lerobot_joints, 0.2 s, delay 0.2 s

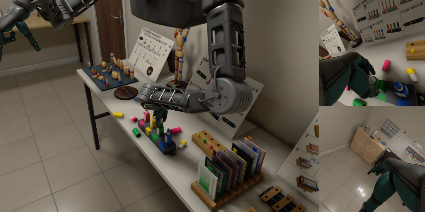R joints 45 36 -42 123 33 -101 52, 511 -141 1303, 0 0 -100, 100 0 0, 96, tips 15 -12 123, 23 106 124, 6 106 125, -10 40 66. L joints 24 35 -96 108 59 -61 -79, 70 50 915, 0 1 -100, 89 46 1, 34, tips 15 -22 124, 24 -71 125, 6 -72 125, -10 -40 66. Torso joints 632. Base. Camera 683 706 1585, -57 -62 -54, -74 67 1
{"right_j1.pos": 45.1, "right_j2.pos": 36.3, "right_j3.pos": -42.4, "right_j4.pos": 122.9, "right_j5.pos": 32.6, "right_j6.pos": -100.9, "right_j7.pos": 52.4, "right_grip.pos": 100, "right_thumb_x.pos": 15.0, "right_thumb_y.pos": -12.3, "right_thumb_z.pos": 123.0, "right_index_x.pos": 23.2, "right_index_y.pos": 105.5, "right_index_z.pos": 124.3, "right_middle_x.pos": 6.1, "right_middle_y.pos": 106.3, "right_middle_z.pos": 125.3, "right_ring_x.pos": -9.9, "right_ring_y.pos": 40.3, "right_ring_z.pos": 65.9, "left_j1.pos": 24.0, "left_j2.pos": 34.8, "left_j3.pos": -96.4, "left_j4.pos": 108.2, "left_j5.pos": 59.2, "left_j6.pos": -60.8, "left_j7.pos": -79.1, "left_grip.pos": 35, "left_thumb_x.pos": 14.8, "left_thumb_y.pos": -22.5, "left_thumb_z.pos": 124.3, "left_index_x.pos": 23.8, "left_index_y.pos": -71.4, "left_index_z.pos": 125.0, "left_middle_x.pos": 6.0, "left_middle_y.pos": -71.5, "left_middle_z.pos": 125.3, "left_ring_x.pos": -10.0, "left_ring_y.pos": -40.5, "left_ring_z.pos": 66.0, "t1.pos": 631.7, "forward.pos": 0.0, "left.pos": 0.0, "turn_left.pos": 0.0}

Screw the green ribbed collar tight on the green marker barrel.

{"right_j1.pos": 45.1, "right_j2.pos": 36.3, "right_j3.pos": -42.4, "right_j4.pos": 122.9, "right_j5.pos": 32.5, "right_j6.pos": -100.9, "right_j7.pos": 52.4, "right_grip.pos": 100, "right_thumb_x.pos": 14.9, "right_thumb_y.pos": -12.0, "right_thumb_z.pos": 123.1, "right_index_x.pos": 22.6, "right_index_y.pos": 105.6, "right_index_z.pos": 124.3, "right_middle_x.pos": 5.4, "right_middle_y.pos": 106.3, "right_middle_z.pos": 125.3, "right_ring_x.pos": -9.9, "right_ring_y.pos": 40.1, "right_ring_z.pos": 66.0, "left_j1.pos": 1.8, "left_j2.pos": 46.2, "left_j3.pos": -81.0, "left_j4.pos": 115.4, "left_j5.pos": 31.4, "left_j6.pos": -37.7, "left_j7.pos": -37.0, "left_grip.pos": 36, "left_thumb_x.pos": 15.0, "left_thumb_y.pos": -22.6, "left_thumb_z.pos": 124.3, "left_index_x.pos": 23.8, "left_index_y.pos": -71.5, "left_index_z.pos": 124.9, "left_middle_x.pos": 5.9, "left_middle_y.pos": -71.7, "left_middle_z.pos": 125.3, "left_ring_x.pos": -10.0, "left_ring_y.pos": -40.2, "left_ring_z.pos": 65.5, "t1.pos": 632.2, "forward.pos": 0.0, "left.pos": 0.0, "turn_left.pos": 0.0}
